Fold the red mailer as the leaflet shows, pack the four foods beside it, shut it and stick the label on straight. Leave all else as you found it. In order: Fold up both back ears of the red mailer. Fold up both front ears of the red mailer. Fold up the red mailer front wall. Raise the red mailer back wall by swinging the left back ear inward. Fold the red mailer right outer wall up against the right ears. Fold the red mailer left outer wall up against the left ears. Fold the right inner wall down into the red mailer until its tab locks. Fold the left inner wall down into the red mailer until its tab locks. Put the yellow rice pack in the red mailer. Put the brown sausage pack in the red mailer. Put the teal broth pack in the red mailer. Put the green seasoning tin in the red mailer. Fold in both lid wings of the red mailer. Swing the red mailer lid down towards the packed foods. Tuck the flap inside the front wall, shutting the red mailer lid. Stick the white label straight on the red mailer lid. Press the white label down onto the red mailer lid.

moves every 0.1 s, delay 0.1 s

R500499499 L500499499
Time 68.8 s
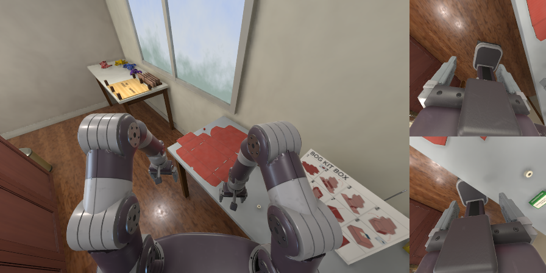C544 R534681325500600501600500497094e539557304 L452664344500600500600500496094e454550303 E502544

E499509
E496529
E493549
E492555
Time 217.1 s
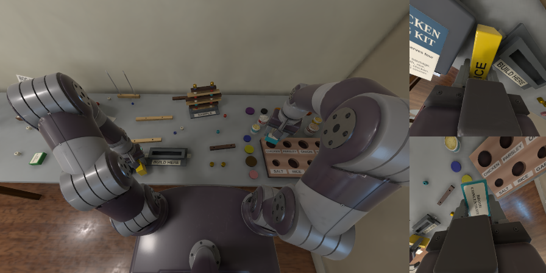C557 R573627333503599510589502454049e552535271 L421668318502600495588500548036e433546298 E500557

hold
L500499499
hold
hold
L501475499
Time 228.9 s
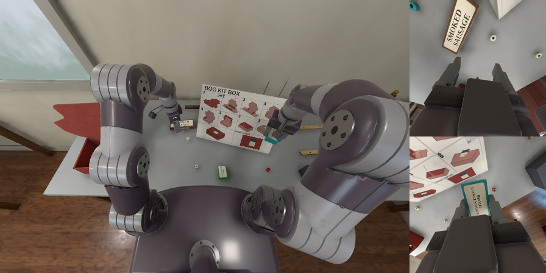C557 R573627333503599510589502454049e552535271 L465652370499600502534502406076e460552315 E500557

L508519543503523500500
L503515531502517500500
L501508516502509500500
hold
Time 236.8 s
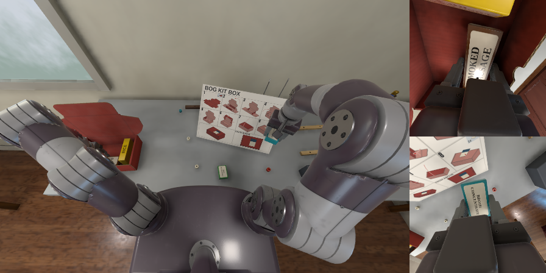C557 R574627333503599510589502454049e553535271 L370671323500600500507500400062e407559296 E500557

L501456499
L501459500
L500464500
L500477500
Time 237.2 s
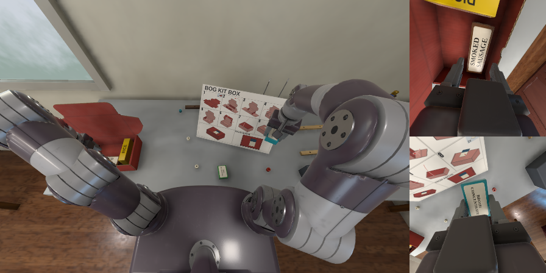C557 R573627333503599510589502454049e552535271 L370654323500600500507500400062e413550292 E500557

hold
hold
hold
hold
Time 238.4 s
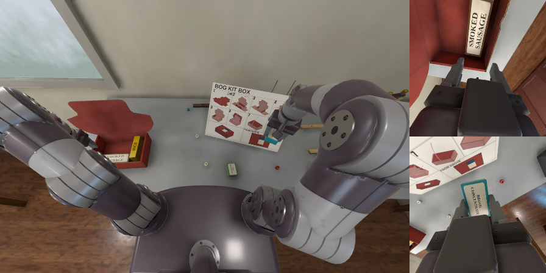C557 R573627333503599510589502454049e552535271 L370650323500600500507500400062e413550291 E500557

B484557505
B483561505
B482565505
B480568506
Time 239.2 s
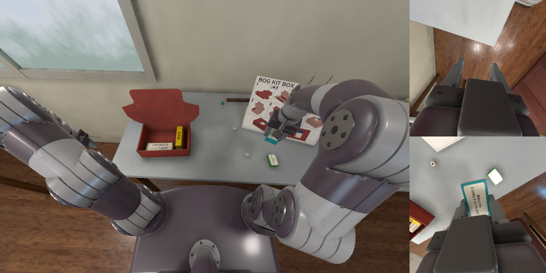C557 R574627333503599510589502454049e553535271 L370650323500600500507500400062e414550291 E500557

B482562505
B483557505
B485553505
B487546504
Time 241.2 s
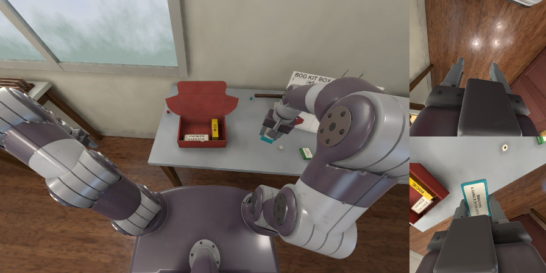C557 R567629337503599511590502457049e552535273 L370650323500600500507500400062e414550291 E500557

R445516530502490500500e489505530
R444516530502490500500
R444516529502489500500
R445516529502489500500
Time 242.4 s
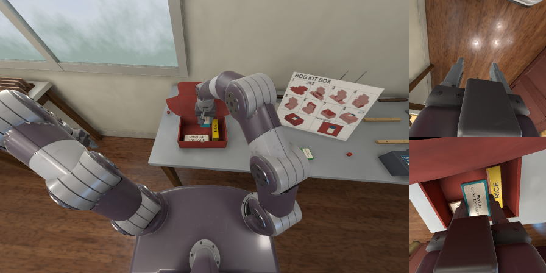C557 R501650372501599516600500498049e527555310 L370651323500600500507500400062e415551290 E500557

R495500503
hold
R501499498501500501500
hold
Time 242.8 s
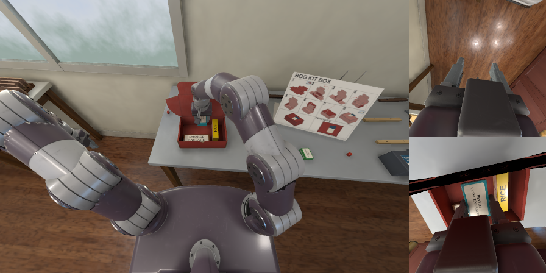C557 R498651374500598517600500500049e524557312 L370651323500600500507500400062e415551290 E500557

hold
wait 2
R501498500
hold
R501498499
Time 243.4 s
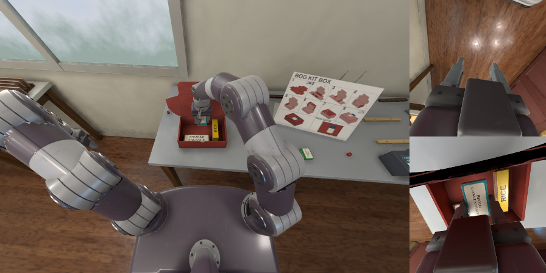C557 R498651374500598518600500500049e524557312 L370651323500600500507500400062e415551290 E500557

hold
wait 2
R502516501e498514505 Le502505498
R502535502
R502544502
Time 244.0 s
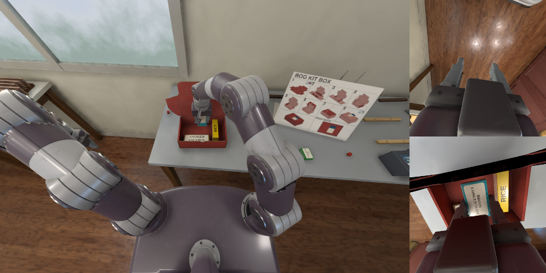C557 R498652375500598518600500500049e524558313 L370650323500600500507500400062e415550290 E500557

R501540503
R501537502
R501529501
R501520500
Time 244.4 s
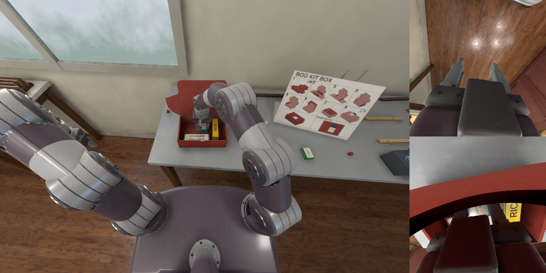C557 R498669376500598517600500500049e521567318 L370649323500600500507500400062e415550290 E500557

R501512500
R501505499
R501501499500500500508
hold
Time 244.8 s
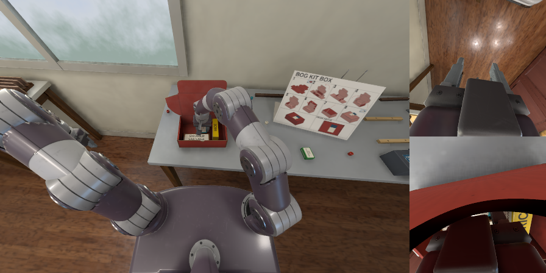C557 R498676376500598518600500500049e520572321 L370649323500600500507500400062e415550290 E500557

hold
hold
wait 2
R501480498
R501462496
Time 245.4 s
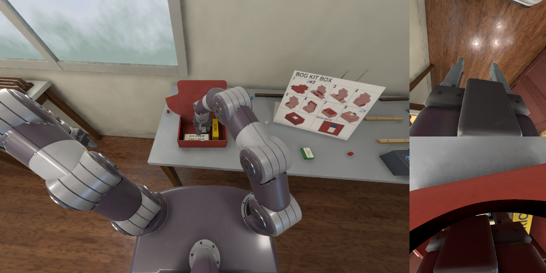C557 R498676376500598517600500500057e520572321 L370649323500600500507500400062e415550290 E500557

R501453495
R504454494
R516458491
R531466486
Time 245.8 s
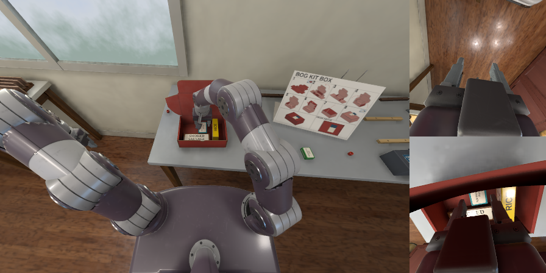C557 R499656375500598518600500500057e525558313 L370649323500600500507500400062e415550290 E500557

R546481482
R556494480500500500509
R561501480
R561503480
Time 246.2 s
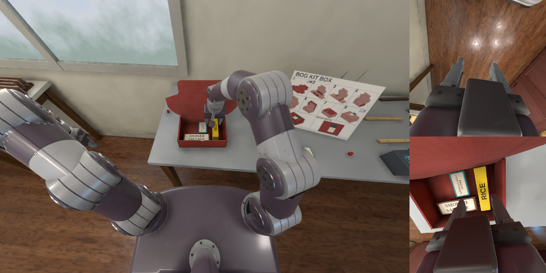C557 R518650368499598518600501501066e537549305 L370649323500600500507500400062e415550290 E500557

R562504479
R562503479500500499500
R561503479
R561504479500500500500
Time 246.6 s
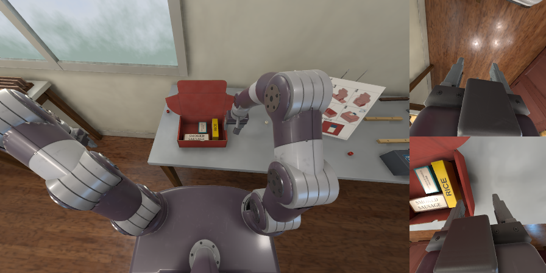C557 R541651361499598519600501501066e546546301 L370649323500600500507500400062e415550290 E500557

R561504480
R562504481500500499500
R562504481
R562504482500499499500
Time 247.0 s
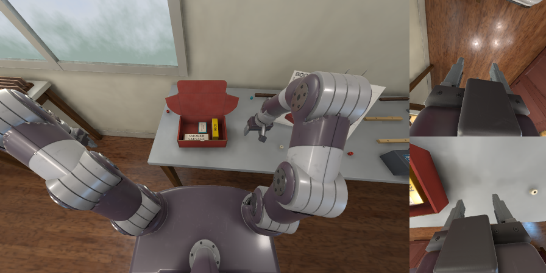C557 R566653353498598519600501501066e557545297 L370649323500600500507500400062e415550290 E500557

R562504482
R562504481501500499500
R562504481
R562504481
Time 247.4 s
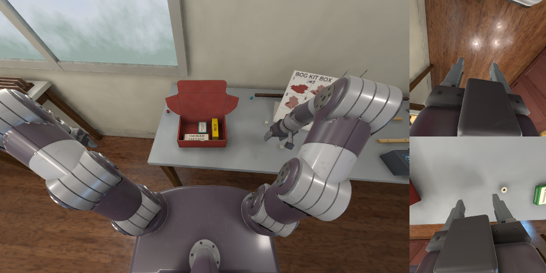C557 R595655345498598520600501502066e572547294 L370649323500600500507500400062e415550290 E500557

R562504482500500499500
R562504482
R562505482500500499500
R560505482
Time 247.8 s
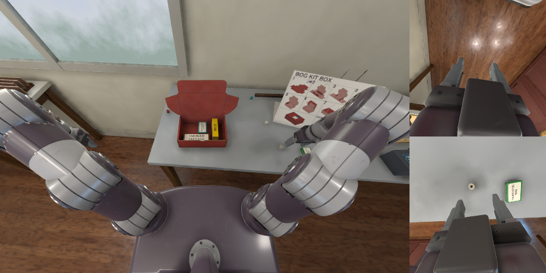C557 R617656339498598520600501503066e583551293 L370649323500600500507500400062e415550290 E500557

R549504485
R536502489500500499500
R519501493
hold
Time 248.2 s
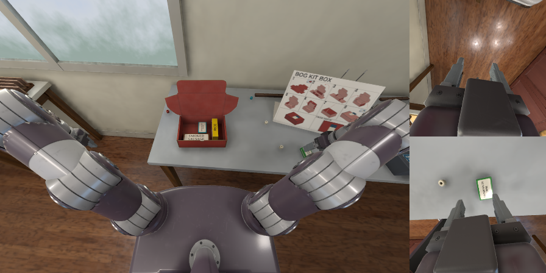C557 R637658334498598520600501503066e594558292 L370649323500600500507500400062e414550290 E500557

R501499499
hold
R501501500
R504512501
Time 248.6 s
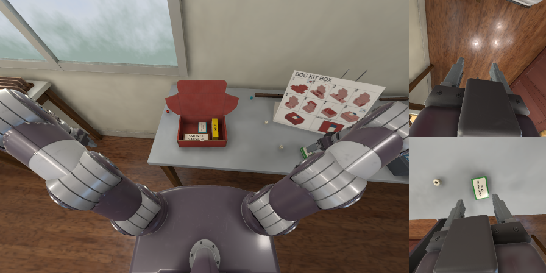C557 R639658333499598520600500503066e595558292 L370649323500600500507500400062e415550290 E500557

R507523502501499500500
R506530502
R503530502
R500522501
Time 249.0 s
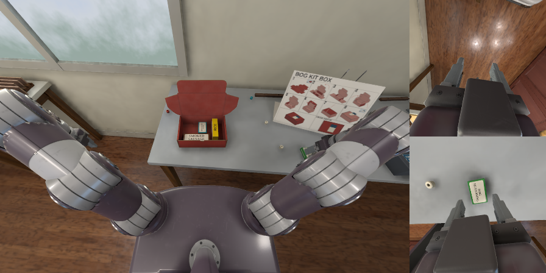C557 R641666334499598521600501504066e599564294 L370649323500600500507500400062e415550290 E500557

R499512500500500499497
R500507500
R499507500500500500497
R500507500
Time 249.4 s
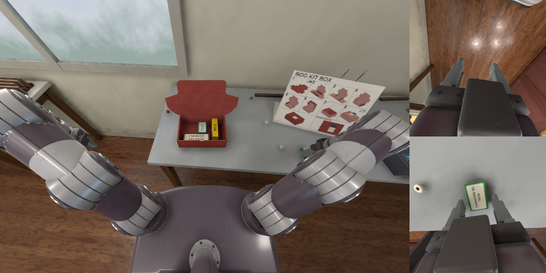C557 R642674335499598521600500504060e602569296 L370649323500600500507500400062e415550290 E500557

R500506500500500500497
R500504500
R500501499500500500497
hold
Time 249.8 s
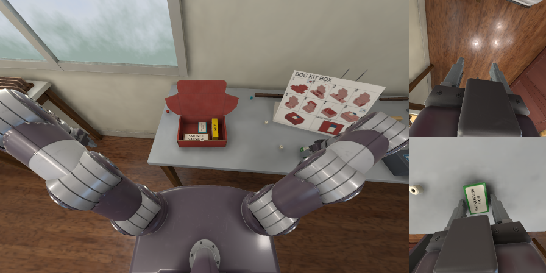C557 R641677335499598521600500504054e602571296 L370649323500600500507500400062e414550290 E500557

R500499499500500500497
hold
R500499499500500500497
hold
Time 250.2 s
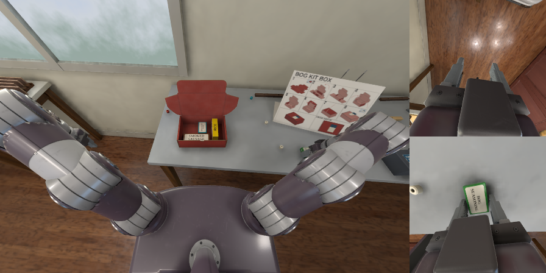C557 R642677335499598521600500504051e602571296 L370649323500600500507500400062e415550290 E500557

R500499499500500500497
hold
R499499499500500500497
R499484498
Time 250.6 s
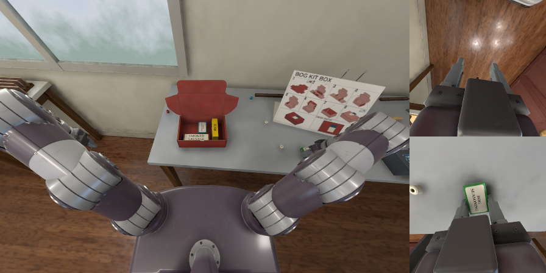C557 R642676335499598520600500504045e602570296 L370649323500600500507500400062e415550290 E500557

R499458495
R489444494501500500496
R471448496501500500508
R452463500
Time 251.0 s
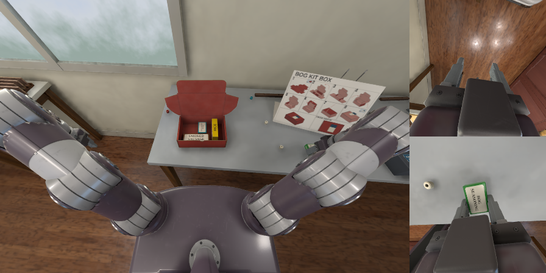C557 R640663333499598521600500504044e596561292 L370649323500600500507500400062e414550290 E500557

R440480503499500501500
R434491505
R433495505500500501500
R433495505
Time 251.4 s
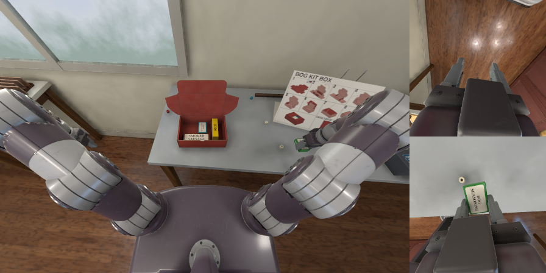C557 R614653335500598521600499503045e576547289 L370649323500600500507500400062e415550290 E500557

R432495504500500501500
R432495504
R433495505
R433495505500500501500
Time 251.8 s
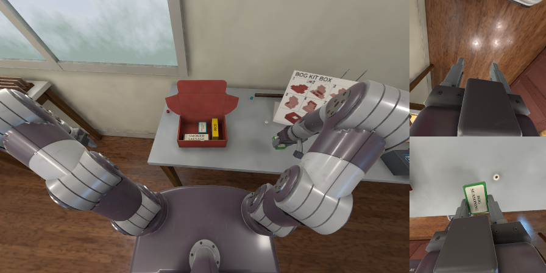C557 R586651337501598521600499503045e562541286 L370649323500600500507500400062e415550290 E500557

R433495505
R433495505
R433495505500500502500
R433496507500501502500
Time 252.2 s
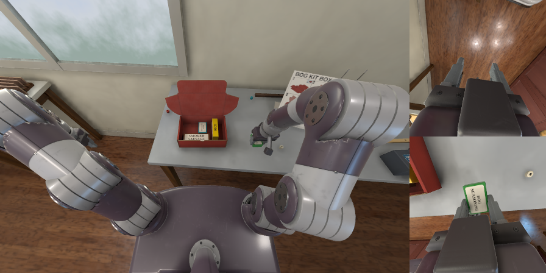C557 R558649340501598521600499502045e551539285 L370649323500600500507500400062e415550290 E500557

R434496511
R435497517
R438499524
R440500529
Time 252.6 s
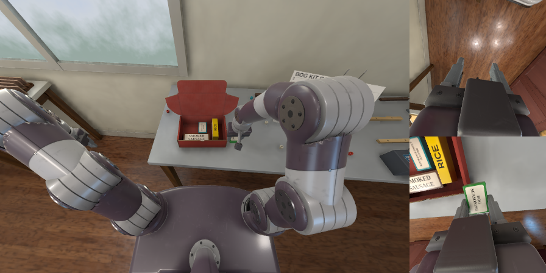C557 R534648345501598520600499501045e543540288 L370649323500600500507500400062e415550290 E500557

R441500532501500501500
R442499533
R442499534
R442500533
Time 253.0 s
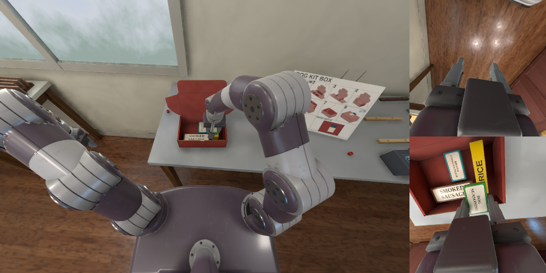C557 R506648359501598520600499501045e528549302 L370649323500600500507500400062e415550290 E500557

R441500533501501501500
R448499529
R459499523
R475499514
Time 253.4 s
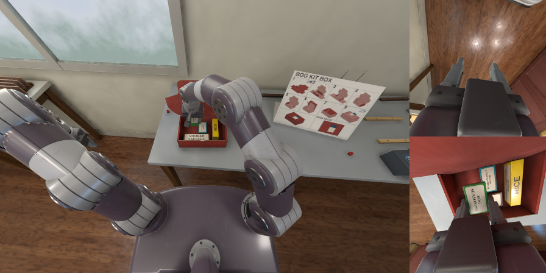C557 R485648371501598520600499500045e518557309 L370649323500600500507500400062e416550290 E500557

R489499505
hold
R500499499
hold
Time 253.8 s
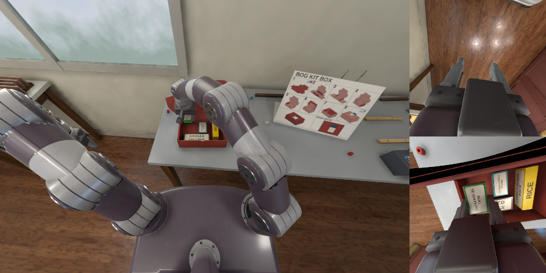C557 R479648375500598521600500500045e514562312 L370649323500600500507500400062e416550290 E500557

hold
hold
R502517501
R502535503
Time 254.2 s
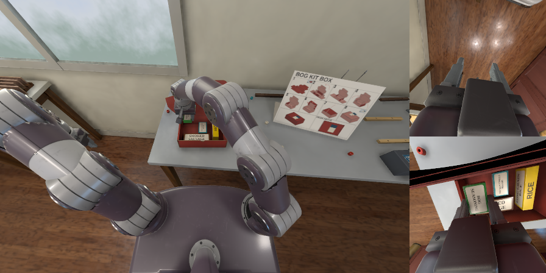C557 R478649375500598521600500500045e514562312 L370649323500600500507500400062e416550290 E500557

R502545504500499500500
R501543504
R501538503
R501530502
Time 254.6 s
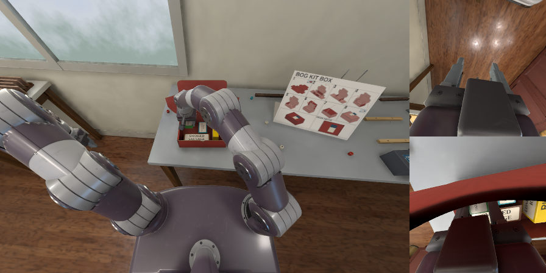C557 R479665377500598520600500501045e512571317 L370649323500600500507500400062e416550290 E500557

R501520501
R501512500
R500505500
R501502499500500500510
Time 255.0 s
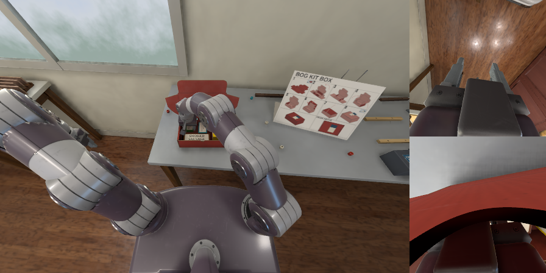C557 R479675378500598521600500501045e510578320 L370649323500600500507500400062e416550290 E500557

R501500499500500500508
hold
hold
hold
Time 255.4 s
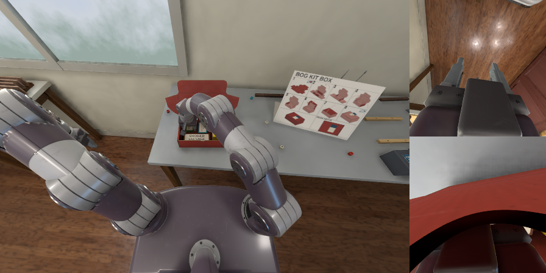C557 R479676378500598521600500501053e510578320 L370649323500600500507500400062e416550290 E500557

hold
R501480497
R501461495
R500452494
R503454493 L504498501501498499500
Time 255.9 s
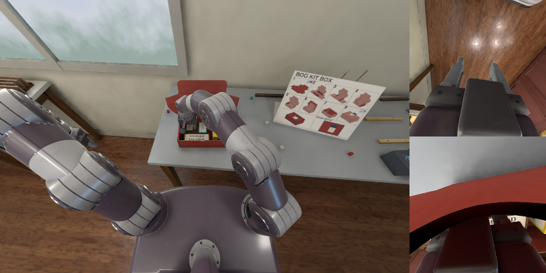C557 R479666377500598521600500501053e512570316 L370649323500600500507500400062e416550290 E500557

R513456494500499502500 L521495515503490496500
R527460495501497504500 L540492531504482492460
R542472495502495506500 L551489539505477490460
R552483495502493507460 L553488540506476490460
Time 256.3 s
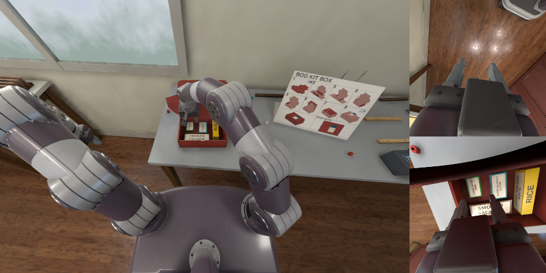C557 R486649375495597522600504504053e522556310 L381647332507600505524503403026e421548293 E500557

R556489496502493507460 L552488540506476490500
R556490499503493507469 L551489540506476489500
R557489502504493508500 L551489540505476487500
R556488504504493507500 L551489539503476486500
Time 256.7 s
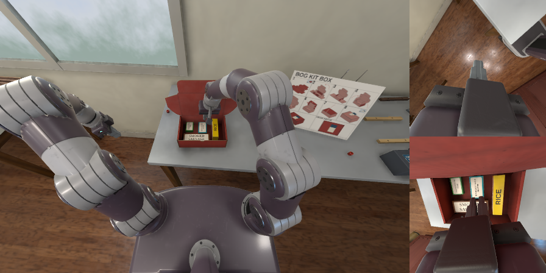C557 R508645374482595525598514515000e537549305 L402643349518597517556504418000e428546296 E500557

R556488506504493507500 L551488540501477485500
R555487507504493507500 L551488540499477483500
R555487508504493507500 L552488540498478482500
R554487509504493507500 L551488540499478483500
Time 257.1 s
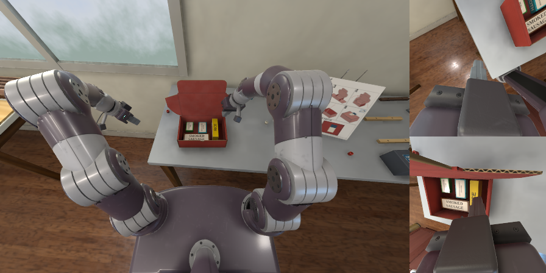C557 R529640377471591528594523524000e548548304 L420639364530592524578491438000e432547300 E500557

R550488515504493507500 L547489542499480485500
R542489522504494506500 L542490544499484487500
R522494526 L531494540500490492500
R503497526501499501500 L518497532
